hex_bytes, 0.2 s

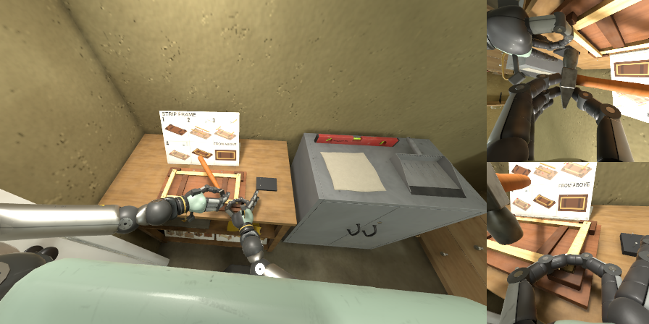R -35 713 336, -30 24 92, 95 0 31, 0, tips 0 -9 129, 23 104 128, 0 4 130, -23 106 126. L -92 593 306, 72 47 52, -62 9 78, 13, tips 0 13 144, 23 -18 145, 0 -18 145, -23 -31 147. Base. Head 5 52. Camera 766, 0 79 62, 100 0 0

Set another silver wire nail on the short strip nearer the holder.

7DD8038067FD8167F2FFF800800800800800800800800800800800800800800800800800800FFF800800800800800800800800800800800800800800800800800
